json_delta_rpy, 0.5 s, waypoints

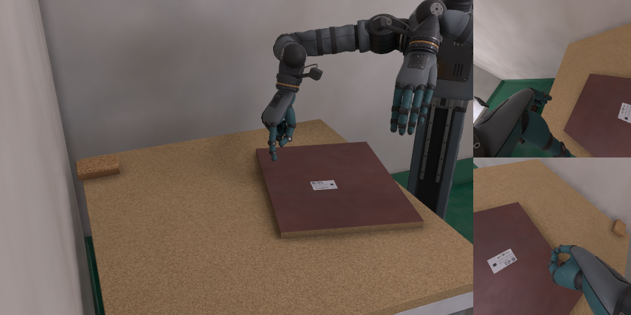R 441 -319 87, -17 30 -94, 81 -50 -31, 0, tips 33 78 95, 29 109 121, 6 41 64, -10 38 59, -22 37 55. L 512 -42 239, 0 0 -100, -100 0 0, 96, tips 15 12 123, 21 -106 124, 4 -106 125, -13 -107 122, -28 -104 102. Camera 1586 100 696, -79 -40 -47, -44 90 -2

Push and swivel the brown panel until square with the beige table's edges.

{"right": {"position": {"x": -150.2, "y": -33.4, "z": -14.3}, "rotation": {"roll": 3.2, "pitch": -2.7, "yaw": 1.7}, "thumb": {"thumb_x": -0.1, "thumb_y": 0.6, "thumb_z": 0.0}, "index": {"index_x": -0.1, "index_y": -0.2, "index_z": 0.0}, "middle": {"middle_x": 0.0, "middle_y": 0.0, "middle_z": -0.1}, "ring": {"ring_x": 0.0, "ring_y": -0.1, "ring_z": 0.1}, "little": {"little_x": 0.2, "little_y": 0.4, "little_z": 0.1}}, "left": {"position": {"x": 0.1, "y": -0.1, "z": -0.5}}}
